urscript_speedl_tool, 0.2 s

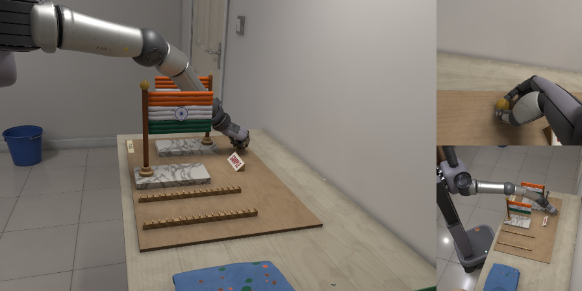R 103 430 1079, 15 86 48, 95 0 -30, 11, tips 13 21 104, 13 54 106, 6 37 60, -9 34 54. Base. Camera 1257, 2 37 93, 100 -6 0

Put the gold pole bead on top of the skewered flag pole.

speedl(in_tool([0.058, 0.005, -0.095, 0.00, 0.00, 0.00]), a=5)
rq_move(255)
set_thumb([0.000, 0.000, 0.000])
set_index([0.000, 0.000, 0.000])
set_middle([0.000, 0.000, -0.006])
set_ring([0.000, 0.000, -0.007])
set_base([0.000, 0.000, 0.00])
